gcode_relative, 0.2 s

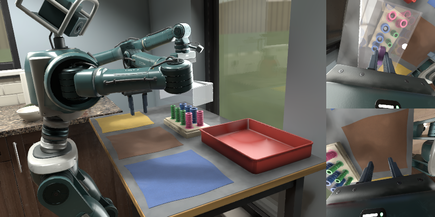R 275 -110 129, 1 0 -100, -100 1 -1, 42. L 517 -43 215, 1 0 -100, -96 -27 -1, 16. Base. Camera -12 -1052 406, 37 89 -27, 91 -40 -6

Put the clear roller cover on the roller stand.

T2 G91 G1 X-6.9 Y-14.5 Z-0.9 A0.1 B0.1 C-6.3 S10.1
